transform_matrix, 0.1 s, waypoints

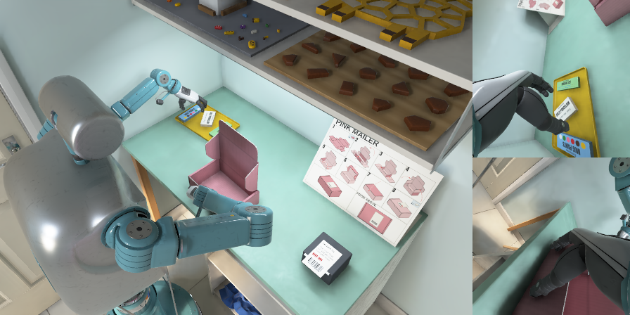R 383 34 833, 40 4 -91, -12 99 0, 93, tips 15 -8 124, 21 97 127, 5 102 125. L 609 418 938, 21 23 -95, -72 70 1, 72, tips 15 -3 124, 21 -90 126, 4 -90 125. Base. Camera -24 -713 1962, 42 55 -73, 78 -63 -3
right matrix: -0.907 -0.119 0.404 0.383 -0.111 0.993 0.044 0.034 -0.406 -0.005 -0.914 0.833; gripper: 0.093; thumb: 0.015 -0.008 0.124; index: 0.021 0.097 0.127; middle: 0.005 0.102 0.125
left matrix: -0.666 -0.715 0.212 0.609 -0.679 0.699 0.226 0.418 -0.310 0.007 -0.951 0.938; gripper: 0.072; thumb: 0.015 -0.003 0.124; index: 0.021 -0.090 0.126; middle: 0.004 -0.090 0.125
base: 0.000 0.000 0.000

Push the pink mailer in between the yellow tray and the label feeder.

right matrix: -0.907 -0.119 0.404 0.383 -0.111 0.993 0.044 0.035 -0.406 -0.005 -0.914 0.833; thumb: 0.015 -0.009 0.124; index: 0.021 0.101 0.125; middle: 0.004 0.101 0.125
left matrix: -0.666 -0.715 0.212 0.609 -0.679 0.699 0.226 0.419 -0.310 0.007 -0.951 0.938; thumb: 0.015 -0.004 0.124; index: 0.022 -0.090 0.125; middle: 0.004 -0.090 0.126
base: 0.019 0.006 -0.017
